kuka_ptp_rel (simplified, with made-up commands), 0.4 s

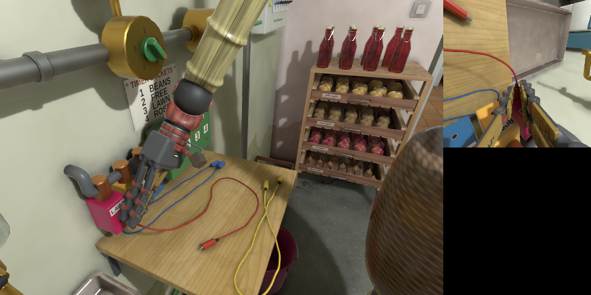R joints -17 26 49 73 77 36 -54, 621 347 88, 13 64 -76, -11 77 63, 13. Torso joints 280. Camera 264 543 464, 48 -71 -52, -84 -55 -3

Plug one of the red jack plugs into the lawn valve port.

PTP_REL {A1 -0.04, A2 0.00, A3 -0.23, A4 0.76, A5 -1.44, A6 0.50, A7 0.76}
GRIP(0.0)
